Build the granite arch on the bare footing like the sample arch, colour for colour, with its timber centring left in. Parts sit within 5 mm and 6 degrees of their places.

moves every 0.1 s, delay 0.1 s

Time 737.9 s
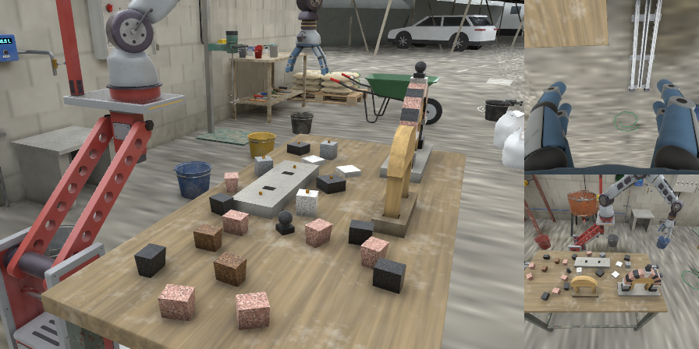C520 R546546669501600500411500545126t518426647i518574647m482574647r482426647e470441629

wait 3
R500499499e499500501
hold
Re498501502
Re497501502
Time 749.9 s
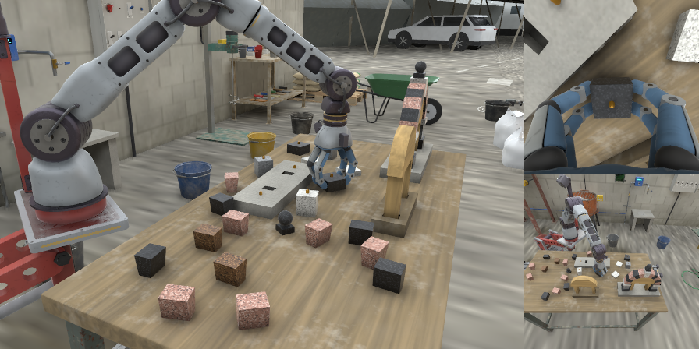C520 R547598505500600501591499542049t518468646i518533646m482533646r482468646e465490493

R480475488500506500500
R468479481500515500500
R457482475500524500500
R451484471500531501500
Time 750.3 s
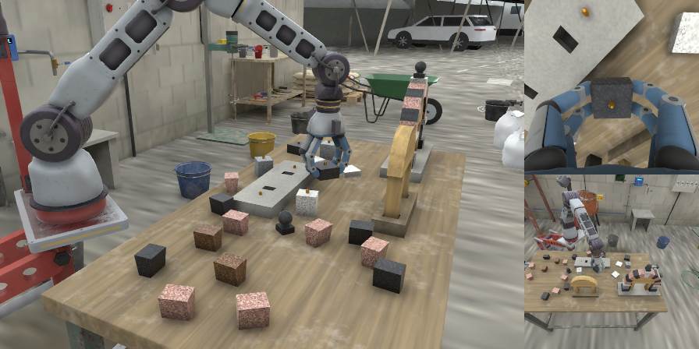C520 R540589501501600501594499533049t518468646i518533646m482533646r482468646e457482491

R449485470499534501500
R450486470499534501500
R449485471499534501500
R453489472500530501500
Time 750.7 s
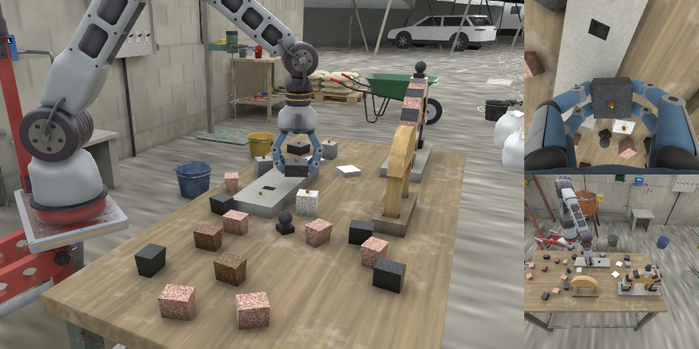C520 R520583489501600500599499489049t518468646i518533646m482533646r482468646e440469485

R458495476500522501500
R470502482500513501500
R482507489499506500500
R492509495
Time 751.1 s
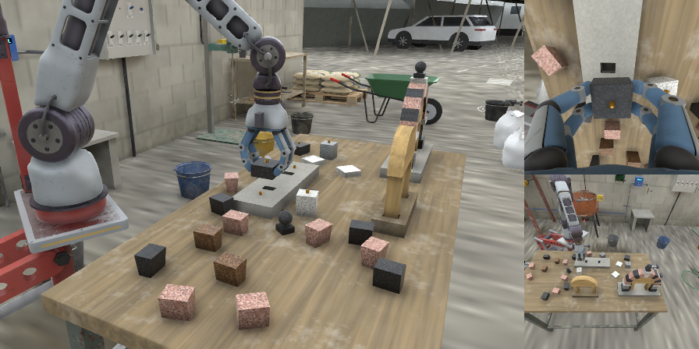C520 R504580480500600501590500457049t518468646i518533646m482533646r482468646e427462481

R497507499
R500504500
hold
hold
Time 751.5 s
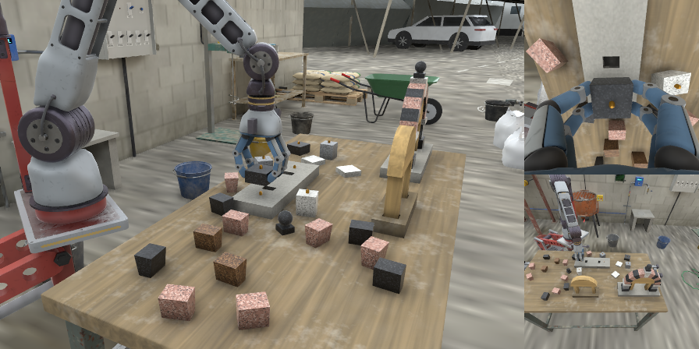C520 R501584478500600500590500456049t518468646i518533646m482533646r482468646e427462481

hold
R499504500
R499509500501501500500
R499513500
R500513499
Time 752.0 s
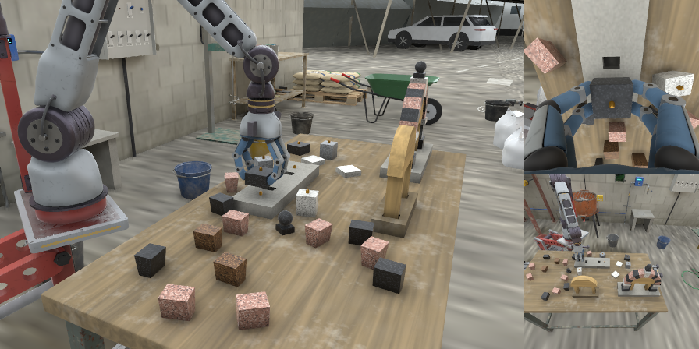C520 R501586478500600500590500455049t518468646i518533646m482533646r482468646e428462481

R500511500
R500509500
R500507500
R500506500
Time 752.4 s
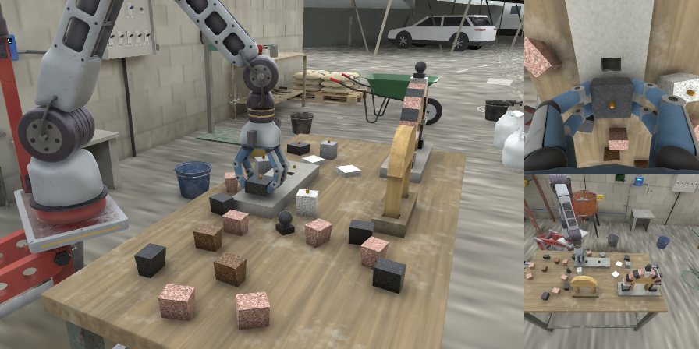C520 R501590478500600501589500455049t518468646i518533646m482533646r482468646e431464480

R500504500
R500503500
hold
hold
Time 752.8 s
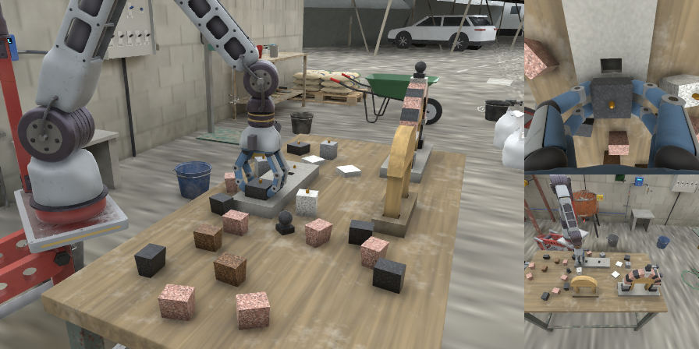C520 R501593478500600500589500455049t518468646i518533646m482533646r482468646e433464480

Rt500485500i500502500m500502500r500497500
Rt500473499i500518501m500518501r500482501
Rt500470498r500482501
Rt500484499i500518500m500518500r500482500
R500501500t500505501i500506499m500506499r500494499
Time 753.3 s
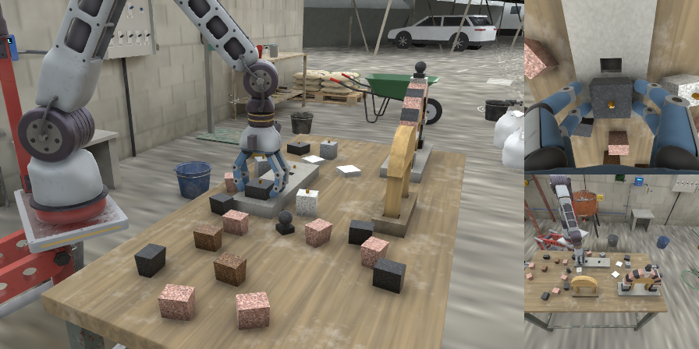C520 R501593478500600500589500455083t518445646i518544647m482544647r482455647e433465480

Rt500513501i500499499m500499499r500502499
Rt500512502i500495500m500495500r500505500
Rt500506500
Rr500503500
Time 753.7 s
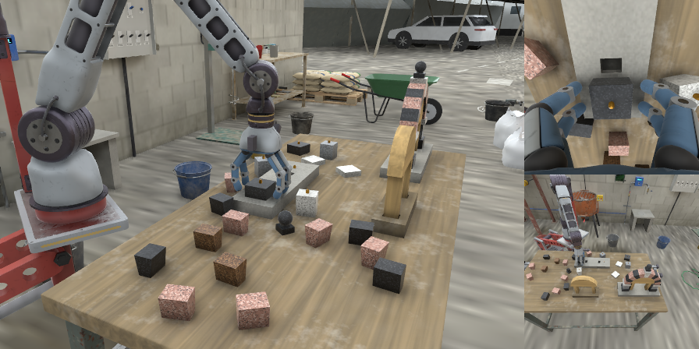C520 R501593478500600501589500455081t518452646i518549646m482549646r482451647e433465480

Rt500501500
hold
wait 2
R500496500t500502500i500497500m500497500r500503500
R500491500t500504500i500495500m500495500r500504500
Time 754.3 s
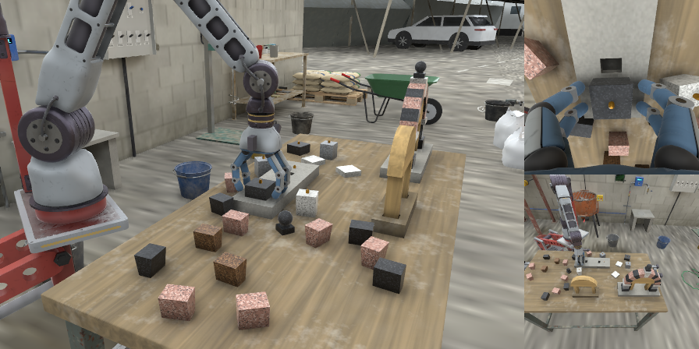C520 R501593478500600501589500455076t518454647i518546647m482546647r482454647e433465480

R500483501r500504500
R500477503500499500500t500508499i500488499m500488499r500512499
R500473515499498499500t500501500i500499500m500499500r500501500
R499473529498495498500r500499500
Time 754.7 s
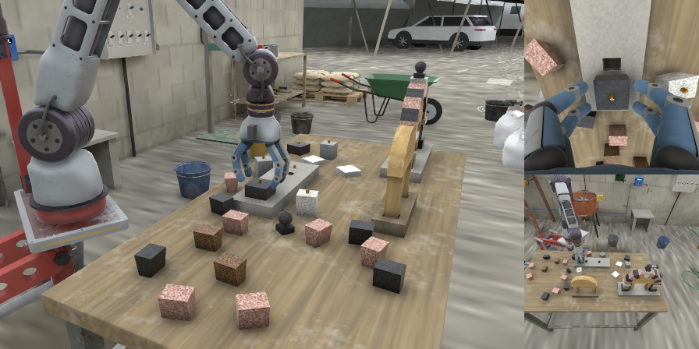C520 R501585479501600500590500456061t518461646i518538646m482538646r482462646e429463481

R498476546495487496500
R498478556491478494500
R498484562488473493500
R498491563487471494500
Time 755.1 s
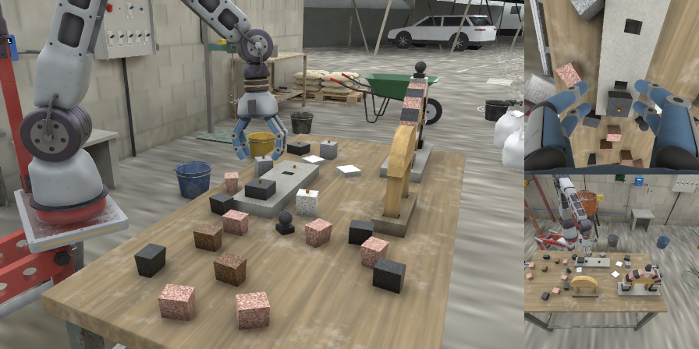C520 R501576498508599492597490476066t518459647i518541647m482541647r482459646e421459487

R498497564486471495500
R498500563486472496500
R499504557488478497500
R499508546492484498500
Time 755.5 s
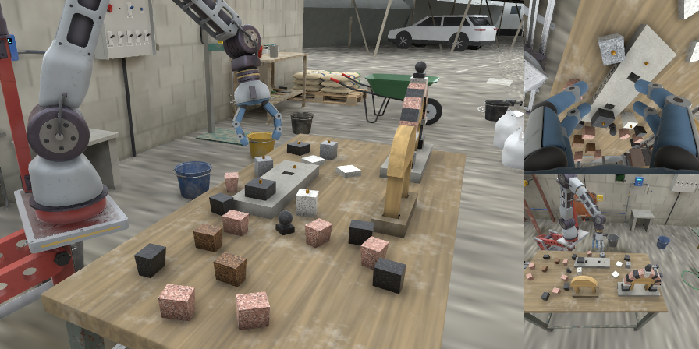C520 R500574523520595478597483518067t518459647i518541647m482541647r482459646e419460499

R501512530496491499500
R501513515
R502511505500499500500
R501506501
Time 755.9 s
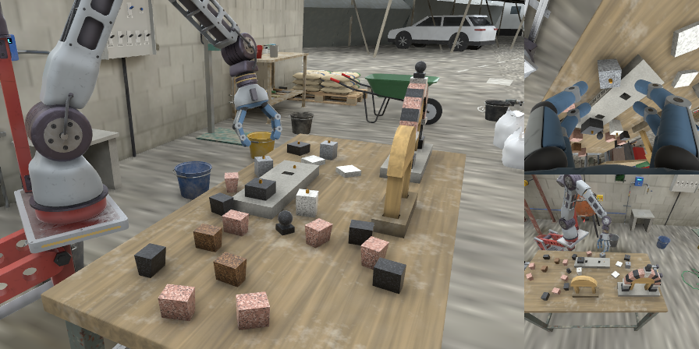C520 R501579534524594475594484529067t518459647i518541647m482541647r482459646e422463507

R500503499500500500500
hold
hold
hold
R501509500500499500500
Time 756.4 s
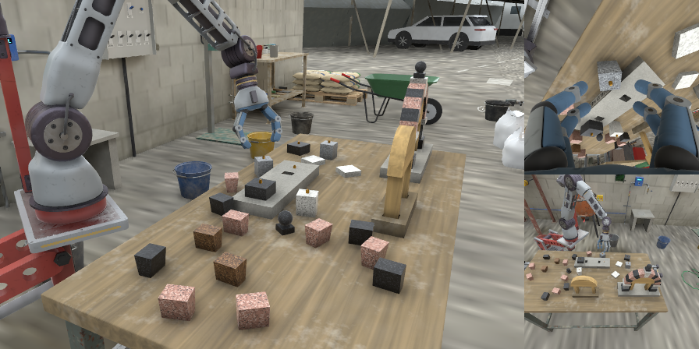C520 R501580534524594475594483529067t518459647i518541647m482541647r482459646e423464508

R502518499500498500500
R502525498500498500500
R502525498501498500500
R503525498
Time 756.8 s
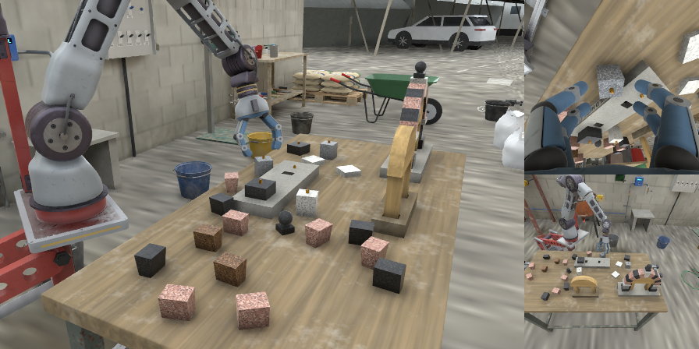C520 R502587533525594475593483531067t518459647i518541647m482541647r482459646e426465509

R503521498
R502516498
R501510498
R501505499
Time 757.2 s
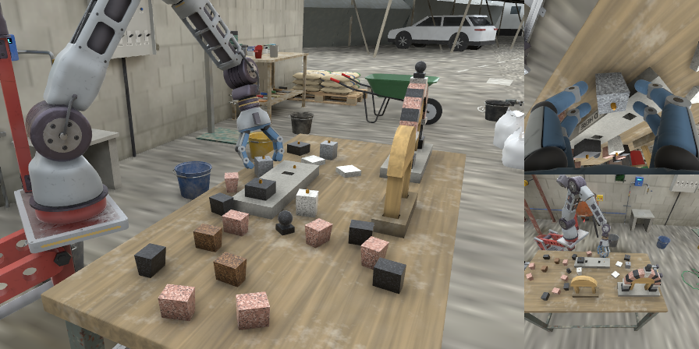C520 R503595533525594476593483532067t518459647i518541647m482541647r482459646e431468512

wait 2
R500500500
hold
Rt500503500i500497500m500497500r500504500
Rt500507500i500493500m500493500r500507500
Rt500510500i500490500m500490500r500510500
Rt500511500i500488500m500488500r500511500
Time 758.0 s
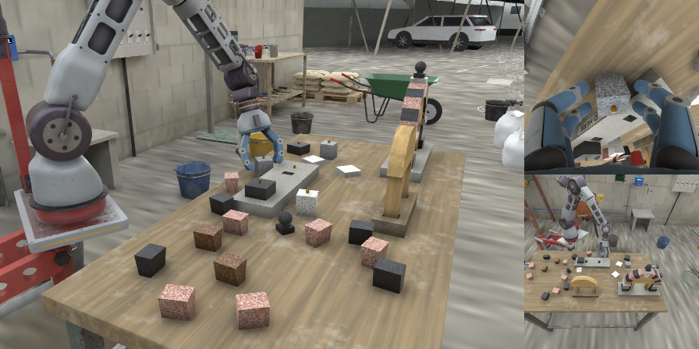C520 R503596533525594476593483532062t518461647i518539647m482539647r482461646e432469512

Rt500511500i500488500m500488500r500512500
Rt500502500i500498500m500498500r500502500
Rt500510497i500486496m500486496r500514496
Rt500522492i500469488m500469488r500531488
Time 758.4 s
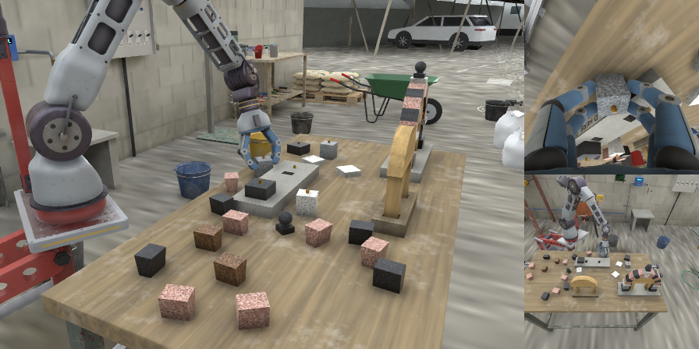C520 R503596533525594476593483532042t518471647i518529647m482529647r482471647e432469512

Rt500533485i500455476m500455476r500545477
Ri500456478m500457478
R500498500i500457478r500543478
R500494500
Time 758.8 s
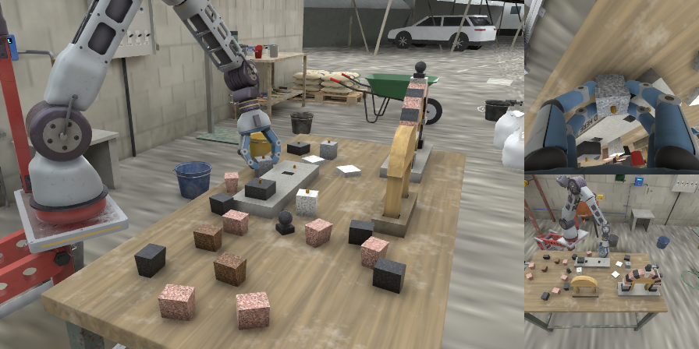C520 R503596533525594476593483532038t518473646i518527646m482526646r482473646e432469512

R500487499
R500479498
R499473490500503500500
R499471478500506500500
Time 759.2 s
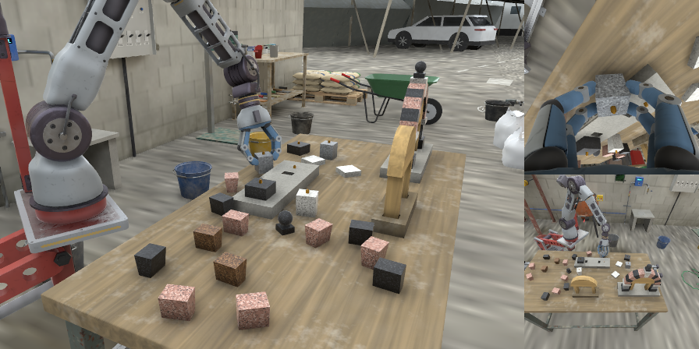C520 R503592532525594476593483532038t518473646i518527646m482527646r482473646e429467510

R499473463501512500500
R500475451501520501500
R500476443501527501500
R500477441500529501500
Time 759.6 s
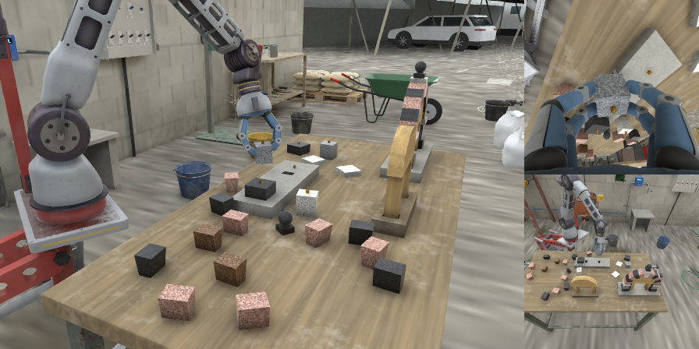C520 R502581519520594474597483516038t518473646i518527646m482527646r482473646e424462502

R499477441499529501500
R500478441498529500500
R500482445497524500500
R500489453497517500500
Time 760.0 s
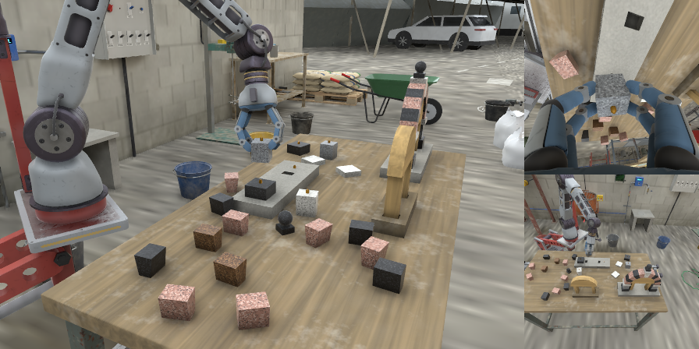C520 R502572495508595468596485477037t518473646i518527646m482527646r482473646e421460493

R499498467498510500500
R500505481
R500508491
R500507497
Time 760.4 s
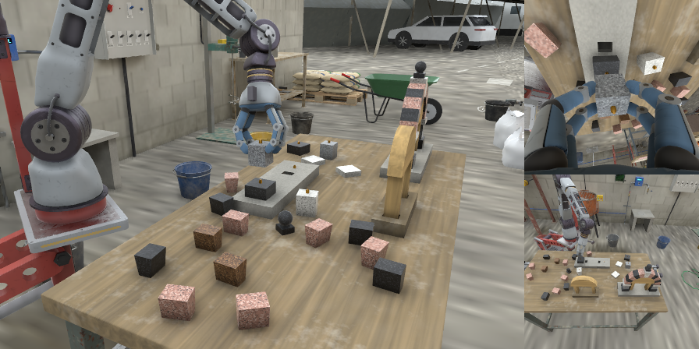C520 R501570480502594465591484461037t518473646i518527646m482527646r482473646e422460488

R500504499
hold
hold
hold
